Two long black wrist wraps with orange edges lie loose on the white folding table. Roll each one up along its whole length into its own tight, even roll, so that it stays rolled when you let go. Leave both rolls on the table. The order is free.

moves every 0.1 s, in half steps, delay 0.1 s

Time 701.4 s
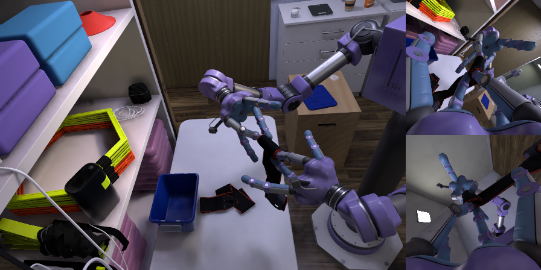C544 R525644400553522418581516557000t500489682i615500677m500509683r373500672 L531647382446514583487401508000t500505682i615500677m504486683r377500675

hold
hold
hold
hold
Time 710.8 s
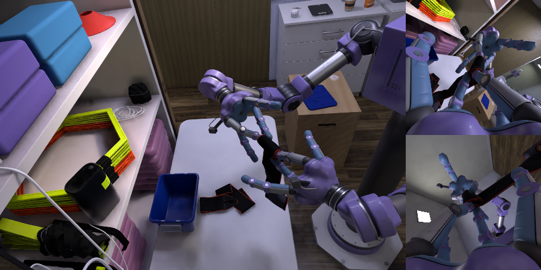C544 R525644400553522418581516557000t500489682i615500677m500509683r373500672 L531647382446514583487401508000t500505682i615500677m504486683r377500675

hold
hold
Rt500513493i502500499m500482491r497500498 L500502502506500502500
Rt500506495i511500495m500491495r495500496 L500504502510500505500
R502502502t500495497i521500489m500504497r488500491 L500506500515500511500
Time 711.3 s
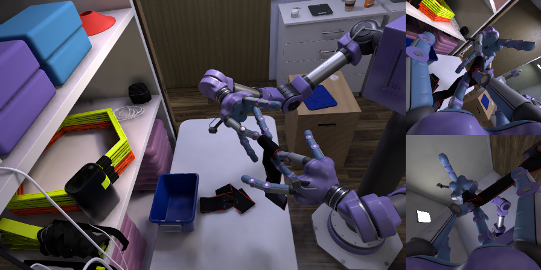C544 R525644400553522418581516557000t500489682i615500677m500509683r373500672 L531647382446512583488401507000t500505682i615500677m504486683r377500675

R502504502t500492497i517500490m500512496r481500485 L500504500519500513500
R498506506t500488498i516500489m500517498r481500485 L500506500519500513500
R495510512m500514498r487500489 L498506500519500513500
R491512519t500496500i509500493m500506499r495500496 L498504502517500511500
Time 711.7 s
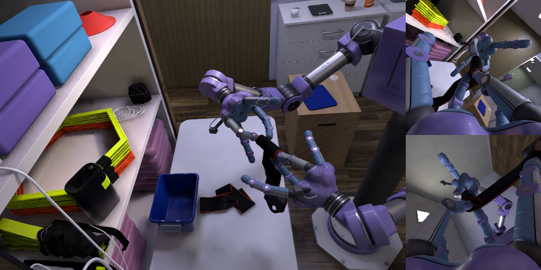C544 R525645401553522418581516557015t500482678i634500668m500517679r359500662 L531648382445498584496400495000t500506682i615500677m504486683r377500675

R490510521m500500499 L500502502515500509500
R488508521t500501501i505500495 L500502500
R489506519i504500496
R493502513i504500496
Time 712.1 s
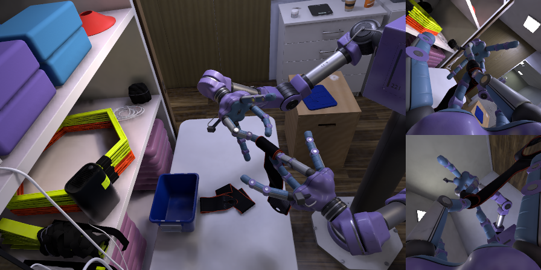C544 R523647405553522418581516557025t500478678i642500661m500523679r355500659 L531648382446486583502401485000t500506682i615500677m504486683r377500675

R498500506r498500498
hold
hold
hold
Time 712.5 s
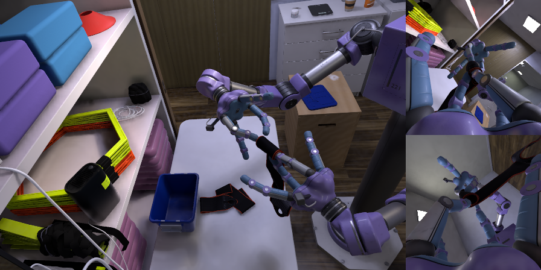C544 R522648407553522418581516557024t500478679i642500661m500522679r356500659 L531648382446486583502401485000t500506682i615500677m504486683r377500675

hold
hold
hold
hold
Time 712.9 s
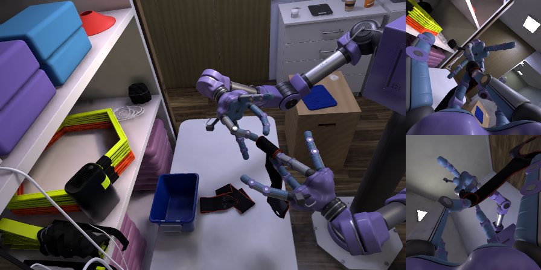C544 R522648407553522418581516557024t500478679i642500661m500522679r356500659 L531648382446486583502401485000t500506682i615500677m504486683r377500675

hold
hold
hold
hold
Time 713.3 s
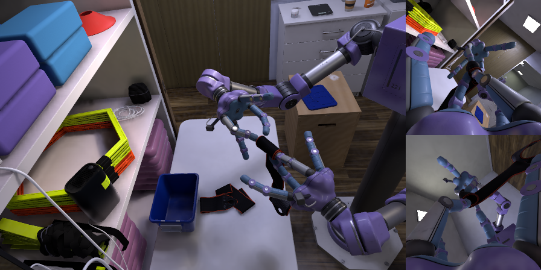C544 R522648407553522418581516557024t500478679i642500661m500522679r356500659 L531648382446487583502401485000t500506682i615500677m504486683r377500675

hold
hold
hold
hold
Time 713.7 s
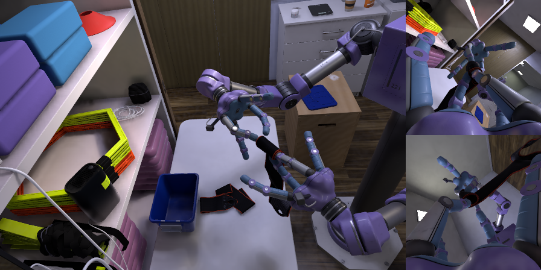C544 R522648407553522418581516557024t500478679i642500661m500522679r356500659 L531648382446487583502401485000t500506682i615500677m504486683r377500675

hold
hold
hold
hold
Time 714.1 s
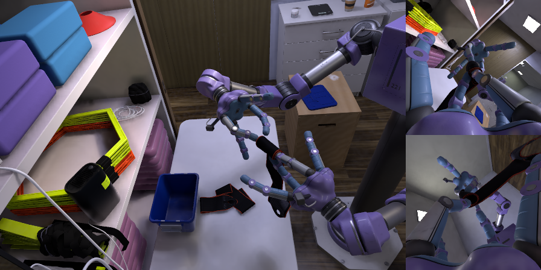C544 R522648407553522418581516557024t500478679i642500661m500522679r356500659 L531648382446487583502401485000t500506682i615500677m504486683r377500675

hold
hold
hold
hold
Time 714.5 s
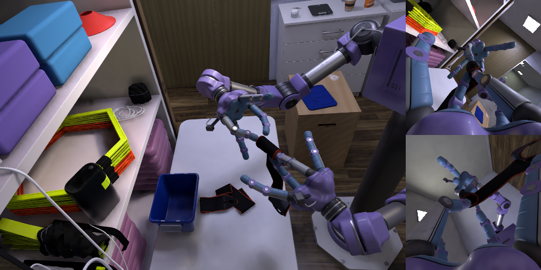C544 R522648407553522418581516557024t500478679i642500661m500522679r356500659 L531648382446487583502401485000t500506682i615500677m504486683r377500675

hold
hold
hold
hold
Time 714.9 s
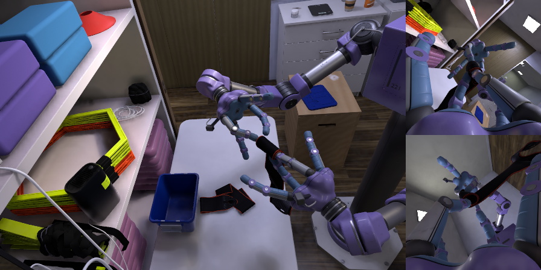C544 R522648407553522418581516557024t500478679i642500661m500522679r356500659 L531648382446487583502401485000t500506682i615500677m504486683r377500675

hold
hold
hold
hold
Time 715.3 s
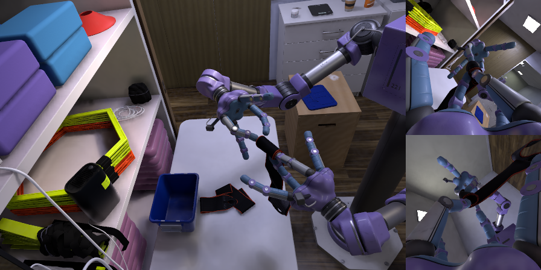C544 R522648407553522418581516557024t500478679i642500661m500522679r356500659 L531648382446487583502401485000t500506682i615500677m504486683r377500675

hold
hold
hold
hold
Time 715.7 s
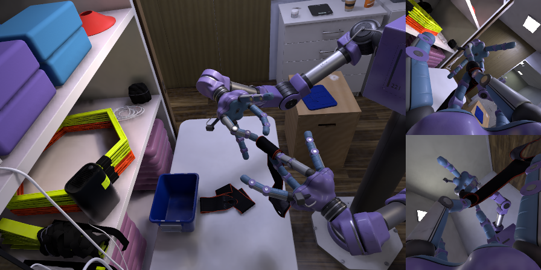C544 R522648407553522418581516557024t500478679i642500661m500522679r356500659 L531648382446487583502401485000t500506682i615500677m504486683r377500675

hold
hold
hold
hold
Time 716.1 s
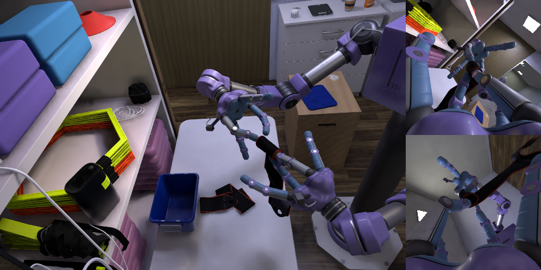C544 R522648407553522418581516557024t500478679i642500661m500522679r356500659 L531648382446486583502401485000t500506682i615500677m504486683r377500675

hold
hold
hold
hold
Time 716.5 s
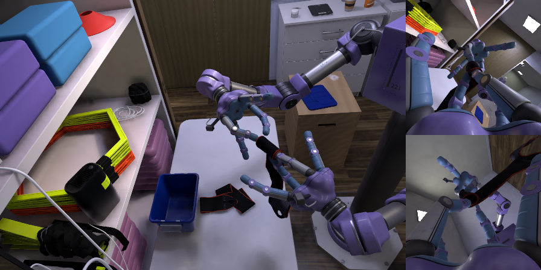C544 R522648407553522418581516557024t500478679i642500661m500522679r356500659 L531648382446487583502401485000t500506682i615500677m504486683r377500675

hold
hold
hold
hold
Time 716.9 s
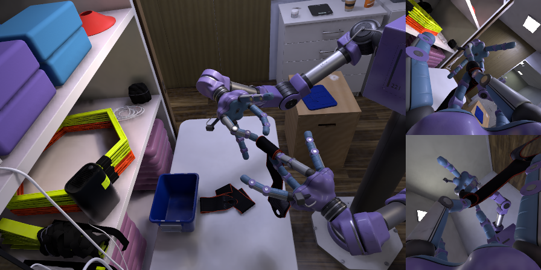C544 R522648407553522418581516557024t500478679i642500661m500522679r356500659 L531648382446487583502401485000t500506682i615500677m504486683r377500675

hold
hold
hold
hold
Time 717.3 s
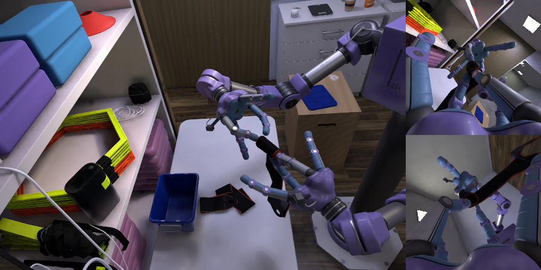C544 R522648407553522418581516557024t500478679i642500661m500522679r356500659 L531648382446487583502401485000t500506682i615500677m504486683r377500675

hold
hold
hold
hold
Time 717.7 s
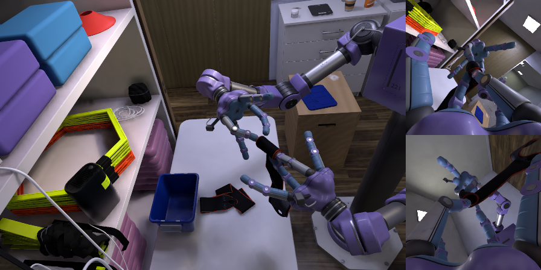C544 R522648407553522418581516557024t500478679i642500661m500522679r356500659 L531648382446487583502401485000t500506682i615500677m504486683r377500675

hold
hold
hold
hold
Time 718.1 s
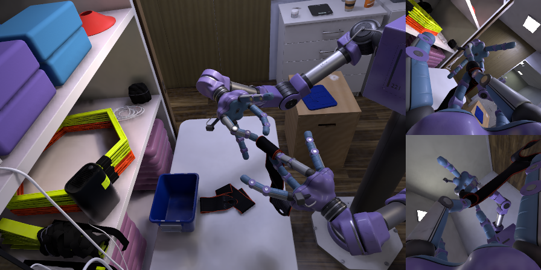C544 R522648407553522418581516557024t500478679i642500661m500522679r356500659 L531648382446487583502401485000t500506682i615500677m504486683r377500675

hold
hold
R508512493
R515520487
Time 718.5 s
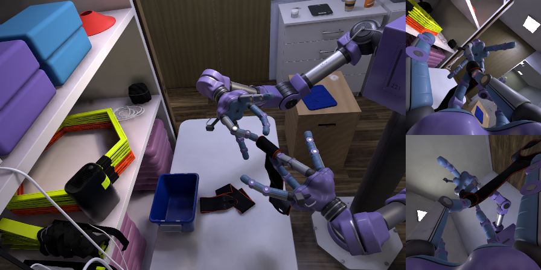C544 R522648407553522418581516557024t500478679i642500661m500522679r356500659 L531648382446487583502401485000t500506682i615500677m504486683r377500675

R521516480
R520506478
R516500479
R514496479
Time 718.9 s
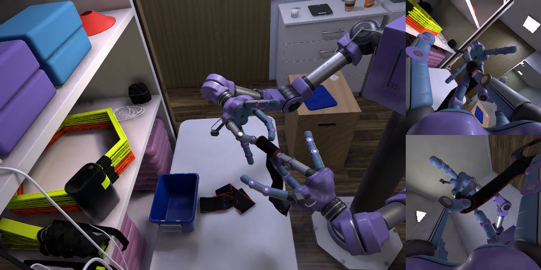C544 R526651403553522418581516557024t500478679i642500661m500522679r356500659 L531648382446486583502401485000t500506682i615500677m504486683r377500675

R511494481
R507492485
R501486492 L500498500492500495500
R498484498 L502496500483500487500
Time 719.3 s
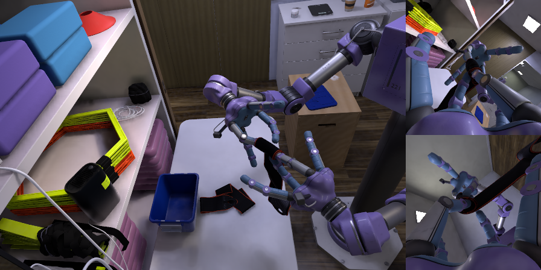C544 R528649399553522418581516557024t500478679i642500661m500522679r356500659 L531648382446487583501401486000t500506682i615500677m504486683r377500675

R496482500 L502492500477500484500
R496480500 L500494500475500484500
R496482500 L500494498479500486500
R498486500 L500496498483500489500
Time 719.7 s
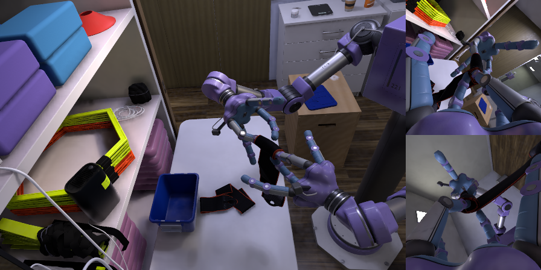C544 R527645399553522418581516557024t500478679i642500661m500522679r356500659 L531648382445507583491400502000t500506682i615500677m504486683r377500675

Rt500500499 L500498500489500493500
hold
hold
L500498500
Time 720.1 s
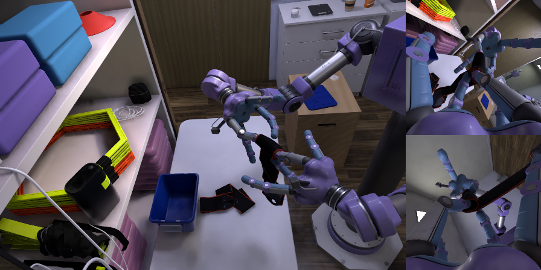C544 R527644399553522418581516557024t500478678i642500661m500522679r356500659 L531648382446514583486401508000t500505682i615500677m504486683r377500675

hold
hold
hold
Rt500500501
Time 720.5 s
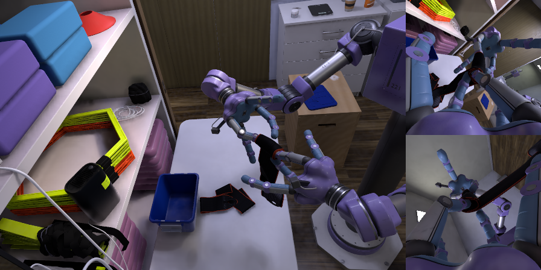C544 R527644399553522418581516557024t500478678i642500661m500522679r356500659 L531647382446514583486401508000t500505682i615500677m504486683r377500675

hold
hold
hold
hold
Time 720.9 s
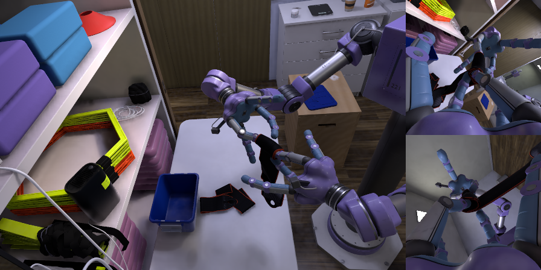C544 R527644399553522418581516557024t500478679i642500661m500522679r356500659 L531647382446514583486401508000t500505682i615500677m504486683r377500675

hold
hold
hold
hold
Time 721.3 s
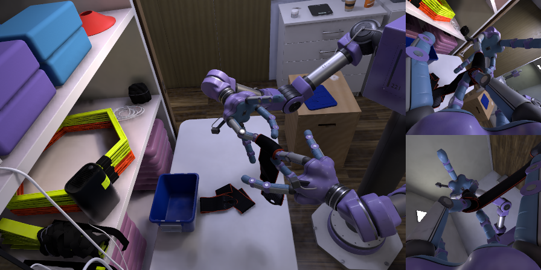C544 R527644399553522418581516557024t500478679i642500661m500522679r356500659 L531647382446514583486401508000t500505682i615500677m504486683r377500675

hold
hold
hold
hold
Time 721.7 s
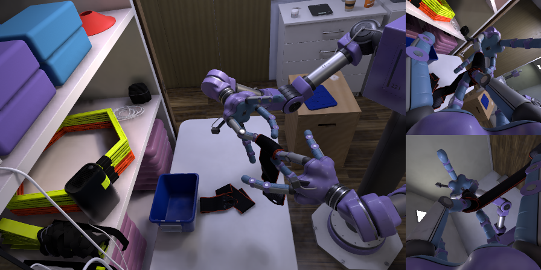C544 R527644399553522418581516557024t500478679i642500661m500522679r356500659 L531647382446514583486401508000t500505682i615500677m504486683r377500675

hold
Rt500500499
hold
hold
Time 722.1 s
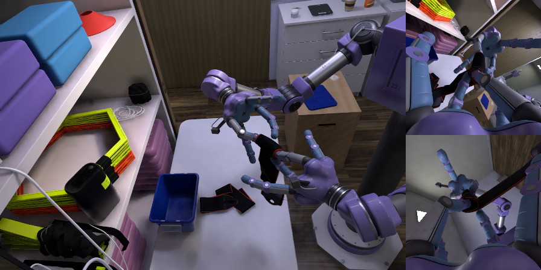C544 R527644399553522418581516557024t500478679i642500661m500522679r356500659 L531647382446514583486401508000t500505682i615500677m504486683r377500675

hold
hold
hold
Rt500500501
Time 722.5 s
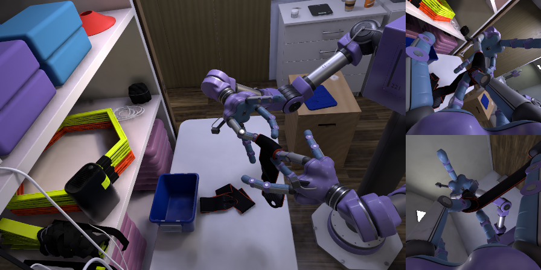C544 R527644399553522418581516557024t500478678i642500661m500522679r356500659 L531647382446514583486401508000t500505682i615500677m504486683r377500675

hold
hold
hold
hold
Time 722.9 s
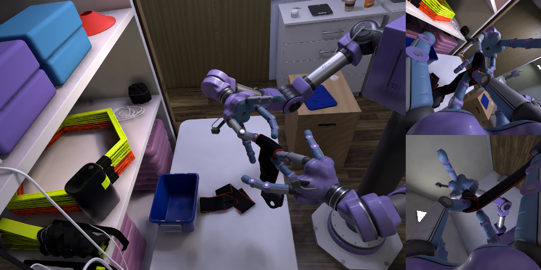C544 R527644399553522418581516557024t500478679i642500661m500522679r356500659 L531647382446514583486401508000t500505682i615500677m504486683r377500675

hold
hold
hold
hold
